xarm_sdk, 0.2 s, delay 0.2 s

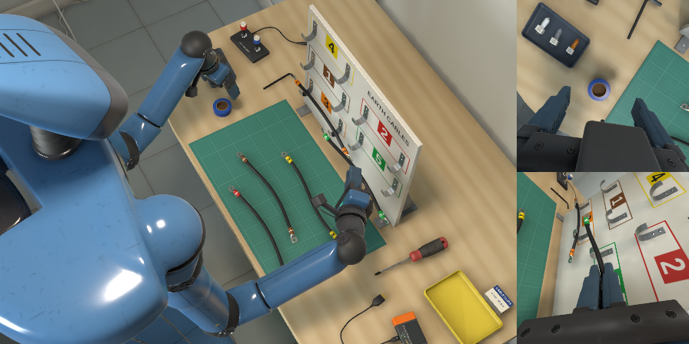R 601 -161 967, 70 68 -23, 37 -6 93, 8. L 552 307 877, 27 3 -96, 20 -98 3, 94. Base. Camera -117 -750 2544, 30 40 -86, 78 -62 -2
right.set_servo_cartesian([601.1, -161.4, 967.1, 104.1, -16.9, 130.0])
right.set_gripper_position(73)
left.set_servo_cartesian([552.1, 307.2, 877.4, 178.4, -15.7, 12.0])
left.set_gripper_position(850)
base.move(0.0, 0.0, 0.0)

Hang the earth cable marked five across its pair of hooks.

right.set_servo_cartesian([612.3, -163.1, 969.0, 103.0, -18.1, 129.8])
right.set_gripper_position(1)
base.move(0.1, 0.0, 0.0)
